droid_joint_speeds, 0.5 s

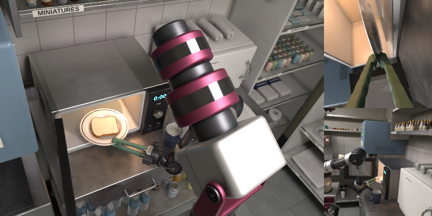R joints 39 58 26 138 116 76 -108, 530 101 95, 71 71 1, -3 5 -100, 4. Torso joints 211. Camera -158 436 1127, 55 -43 -72, -47 -87 15

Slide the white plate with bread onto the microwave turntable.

[-0.29, 0.06, 0.15, -0.37, 0.59, -0.09, 0.04, 1.00, 0.000]
